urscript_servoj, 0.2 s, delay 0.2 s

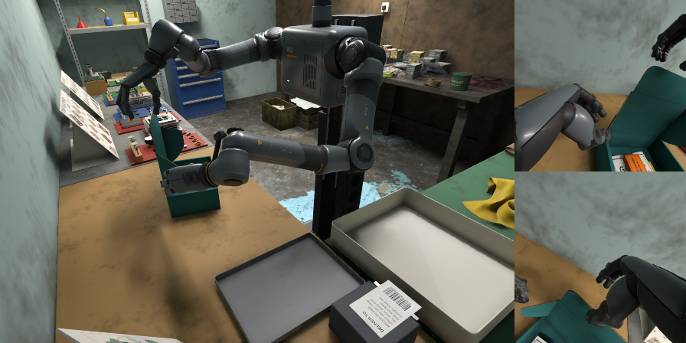R joints 71 33 -49 91 42 -89 67, 679 -18 339, 5 8 -100, 100 -8 4, 53, tips 17 12 123, 27 81 125, 6 82 124, -16 81 121. L joints 23 30 -10 93 77 -56 25, 645 127 182, -9 -85 -52, -99 12 -3, 22, tips 17 -28 124, 25 -67 125, 6 -67 125, -14 -66 121. Torso joints 691. Base. Camera 797 856 597, -42 -76 -50, -86 50 -5
servoj([1.2375, 0.5820, -0.8637, 1.5935, 0.7356, -1.5501, 1.1630]) # right
rq_move(115) # right
set_thumb([0.017, 0.012, 0.123]) # right
set_index([0.027, 0.081, 0.125]) # right
set_middle([0.006, 0.082, 0.124]) # right
set_ring([-0.016, 0.081, 0.121]) # right
servoj([0.3984, 0.5274, -0.1667, 1.6283, 1.3424, -0.9813, 0.4326]) # left
rq_move(195) # left
set_thumb([0.017, -0.028, 0.124]) # left
set_index([0.025, -0.067, 0.125]) # left
set_middle([0.006, -0.067, 0.125]) # left
set_ring([-0.014, -0.066, 0.121]) # left
set_torso([0.691])
set_base([0.000, 0.000, 0.0000])

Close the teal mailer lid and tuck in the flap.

servoj([0.9995, 0.8221, -0.6975, 1.8304, 0.7471, -1.4557, 1.2093]) # right
rq_move(118) # right
set_thumb([0.017, 0.013, 0.123]) # right
set_middle([0.006, 0.081, 0.124]) # right
servoj([0.6609, 0.4619, -0.1336, 1.1948, 1.6081, -1.1386, -0.0542]) # left
rq_move(151) # left
set_thumb([0.017, -0.019, 0.124]) # left
set_index([0.026, -0.074, 0.125]) # left
set_middle([0.006, -0.075, 0.124]) # left
set_ring([-0.015, -0.075, 0.121]) # left
set_torso([0.692])
set_base([0.000, 0.000, -0.0010])
